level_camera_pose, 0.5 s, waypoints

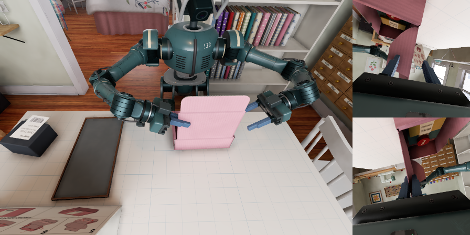R 45 410 354, 90 43 8, -8 -2 100, 7. L 253 409 372, -88 43 -22, 25 1 -97, 60. Base. Camera 584, 2 74 68, 100 -3 0
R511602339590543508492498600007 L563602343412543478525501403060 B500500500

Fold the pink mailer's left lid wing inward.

R511602338590543505495498600000 L555602342410543489513501401026 B500501500
